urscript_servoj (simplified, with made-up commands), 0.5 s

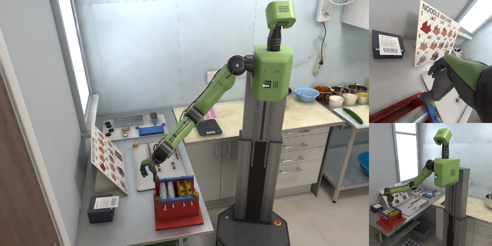R joints 19 38 62 -95 103, 416 -573 999, 1 0 -100, -50 -87 -1, 54, tips 18 10 124, 24 79 126, 6 79 126, -10 41 66. Torso joints 934. Base. Camera 1554 -163 1973, -86 -17 -49, -17 98 -3
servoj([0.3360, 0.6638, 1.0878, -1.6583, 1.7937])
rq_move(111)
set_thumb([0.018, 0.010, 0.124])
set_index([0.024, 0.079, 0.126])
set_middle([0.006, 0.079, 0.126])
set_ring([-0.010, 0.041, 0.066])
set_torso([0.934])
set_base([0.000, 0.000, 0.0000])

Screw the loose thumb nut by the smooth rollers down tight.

servoj([0.2476, 0.6753, 1.2018, -1.7261, 1.8309])
rq_move(141)
set_thumb([0.013, 0.021, 0.123])
set_middle([0.006, 0.080, 0.126])
set_base([0.000, 0.000, -0.0015])
